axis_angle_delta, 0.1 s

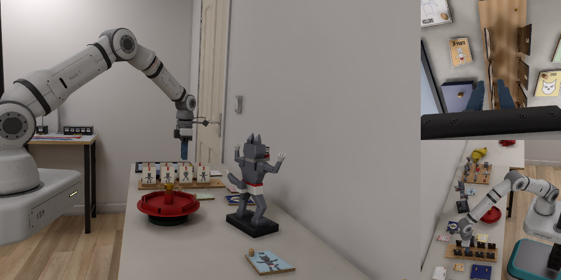R 438 531 116, 0 0 -100, 27 -96 0, 23. Camera 579 -691 351, -3 99 -13, 100 3 5

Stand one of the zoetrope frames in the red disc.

position: 0.0 -0.1 -1.2; rotation: 0.19 -0.05 -0.98 0.1
